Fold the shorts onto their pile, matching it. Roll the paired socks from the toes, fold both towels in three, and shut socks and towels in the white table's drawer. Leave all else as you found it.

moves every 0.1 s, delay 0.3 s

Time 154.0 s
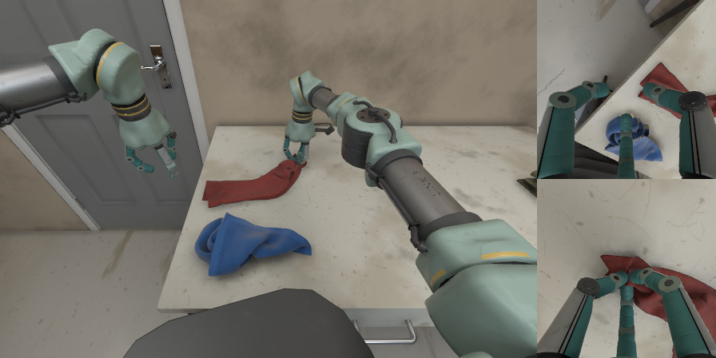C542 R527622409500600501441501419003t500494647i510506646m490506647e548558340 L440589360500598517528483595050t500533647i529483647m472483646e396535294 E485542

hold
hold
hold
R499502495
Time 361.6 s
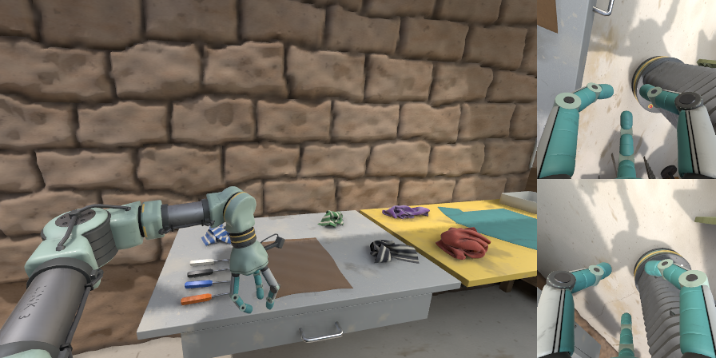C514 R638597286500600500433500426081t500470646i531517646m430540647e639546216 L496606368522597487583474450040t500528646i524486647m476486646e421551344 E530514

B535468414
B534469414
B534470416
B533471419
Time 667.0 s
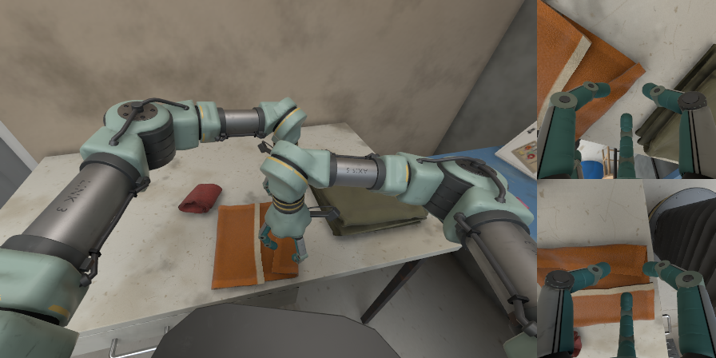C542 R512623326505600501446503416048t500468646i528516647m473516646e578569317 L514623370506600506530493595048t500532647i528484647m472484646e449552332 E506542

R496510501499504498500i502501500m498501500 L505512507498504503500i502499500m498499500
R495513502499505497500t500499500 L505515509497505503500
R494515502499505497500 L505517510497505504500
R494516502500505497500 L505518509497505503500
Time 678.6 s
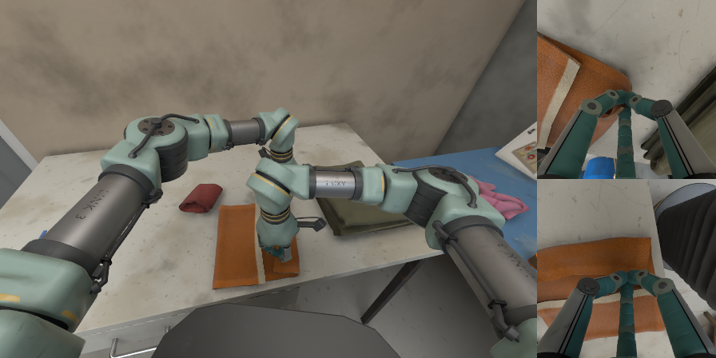C542 R509632327509600500442505419000t500494647i507505648m493504647e572574317 L513632375507600500538497592000t500504648i507498648m491492649e454559332 E506542

Rm505497497
hold
hold
Ri494497497m505498497
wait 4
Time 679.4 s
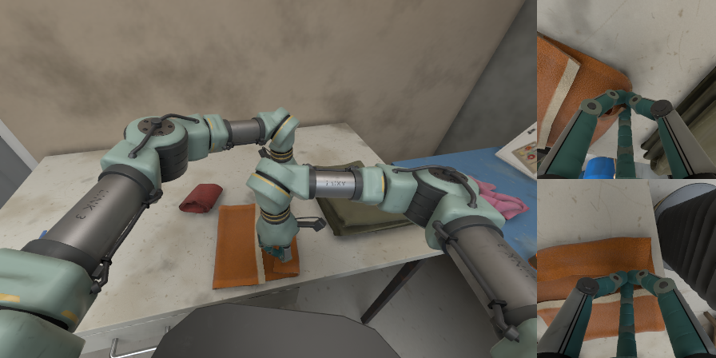C542 R509632327509600500442505419000t500494646i507505647m493505647e572574317 L513632375507600500538497592000t500504647i507497648m491492649e454559332 E506542

hold
hold
hold
hold
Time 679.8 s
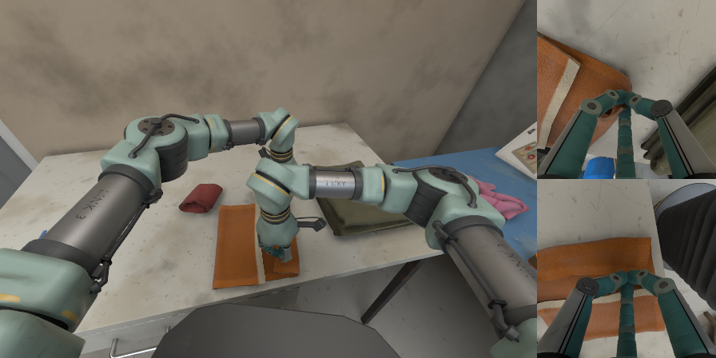C542 R509632327509600500442505419000t500494646i507505648m493505647e572574317 L513632375507600500538497592000t500504647i507497648m491492649e454559332 E506542

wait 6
Rt500502498
hold
Ri494498497m505498498
hold
Rt500501499i496499497m503499498 L499498499
R500497499t500490501i506504500m493505500 L499496499
R500496499t500480501i520512501m480513501 L498494499
R500494498t500472501i525515501m475516501 L497490498501500499500
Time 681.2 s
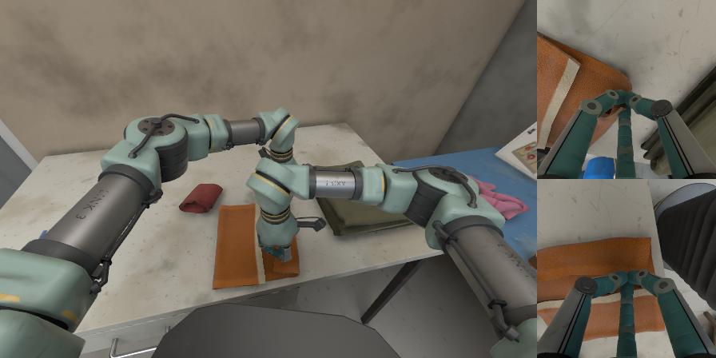C542 R509632327509600500442505419000t500493646i507505647m493505647e572574317 L513632375507600500538497592000t500504647i507497648m491491649e454559332 E506542

R500494498t500478500i520512500m480511500 L496488498
R500493498i511506499m490505499 L496486498
R500492498t500496499i504502499 L496485499
R501491498m499500500 L496483499
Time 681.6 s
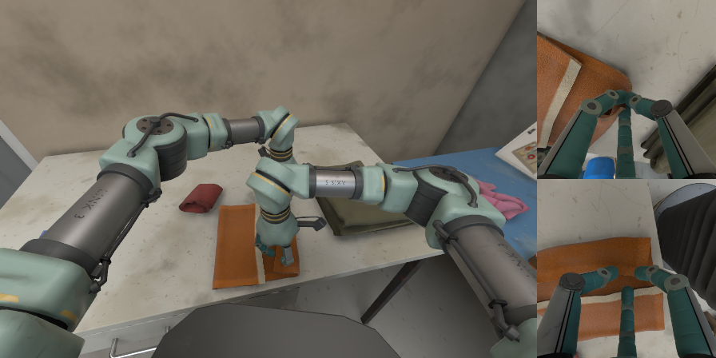C542 R508631327509600500442505419044t500470647i525516648m474517648e572573317 L513630375507600500538497592000t500504647i507497648m491491649e453558332 E506542

R501491498t500501500i500499500 L495483499
R501491498i500499500m500499500 L495482498
R501491498 L495483498500500499500
R501491498i499499500m501499500 L495483498
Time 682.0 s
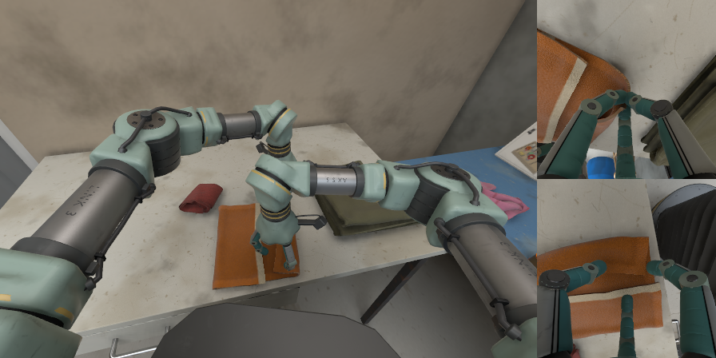C542 R509629327509600500442505419058t500463646i532520647m468519647e573572318 L511626375508600501538496592000t500504647i507497648m491491649e451555333 E506542

R500491498 L495484499
R500492498 L496485499
R500493498 L497487499
L497489498
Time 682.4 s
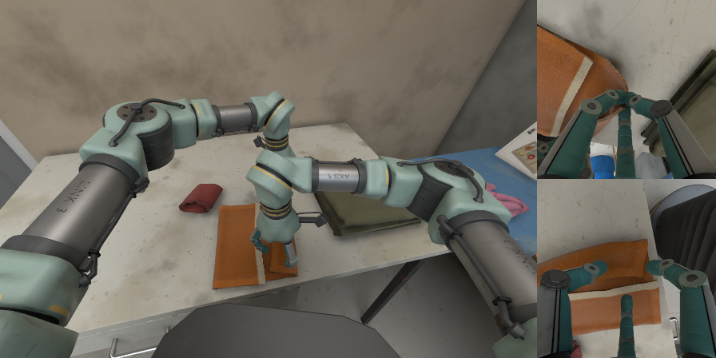C542 R509627326509600500442505419057t500464646i531519647m468519647e573570318 L510621375508600501538496592000t500504647i507497648m491491649e449552332 E506542

R501496499 L498492498
R501497499
hold
R500498499 L500498499
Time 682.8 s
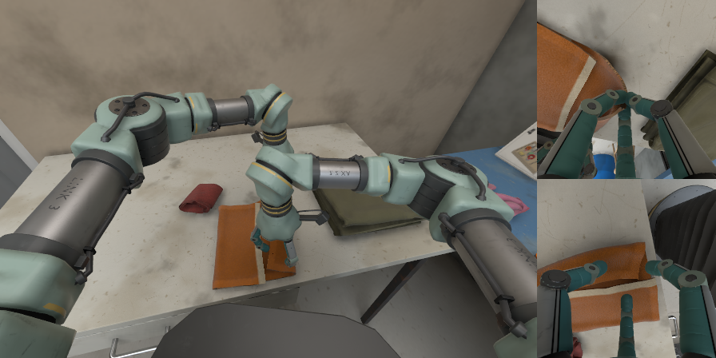C542 R509625326509600500442505419056t500464646i531518647m469518647e573569318 L509618375509600501538496592000t500504647i507497648m491491649e448550332 E506542

hold
hold
hold
hold
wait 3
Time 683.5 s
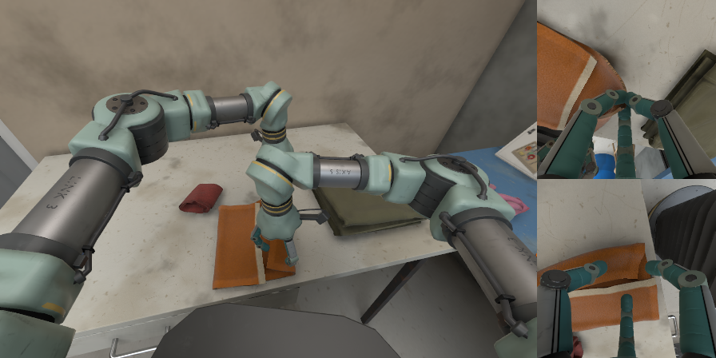C542 R509625326509600500442505419056t500464646i531518647m469518647e573569318 L509617375509600501538496592000t500504647i507497648m491491649e448549332 E506542

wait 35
R498500500500499497500
R497500502500498494500
R495501504500497490500
R493502506500495487500
R493503507500495485500
R492504507500494484500
R493505507500495484500
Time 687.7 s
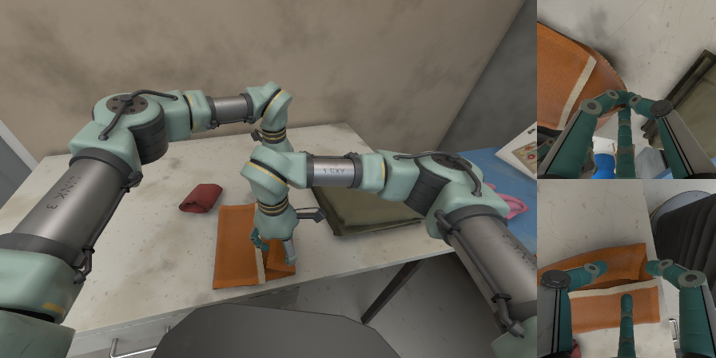C542 R508625327516599500444509418056t500464646i531518647m469518647e567566319 L509617375509600501538496592000t500504647i507497648m491491649e448549332 E506542

R494506506500495485500
R495506505500496487500
R497506503500496490500
R498506501500497492500
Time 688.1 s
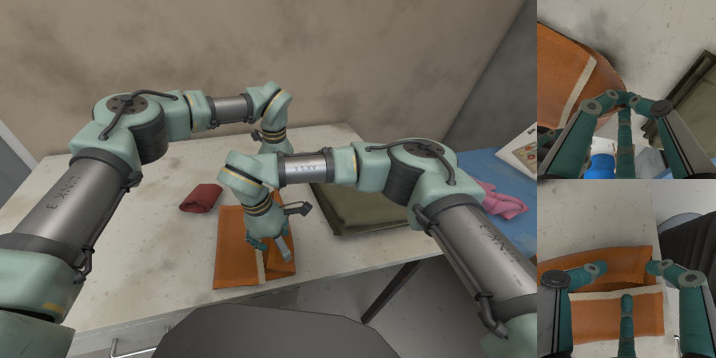C542 R507627329532595501451517414056t500464646i531518647m469518647e555561320 L509617375509600501538496592000t500504647i507497648m491491649e448549332 E506542

R500507500500498494500
R501509499
R502511500500499497500
R503512500500499497500
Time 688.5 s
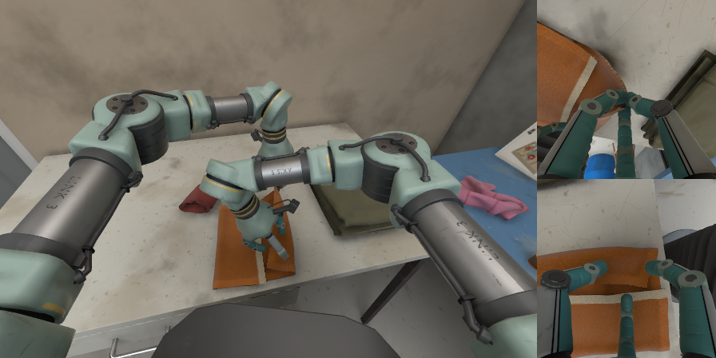C542 R506629331542591502457522413056t500464646i531518647m469518647e548560320 L509617375509600501538496592000t500504647i507497648m491491649e448549332 E506542

R503511500
R503510499500499498500
R502507499
hold
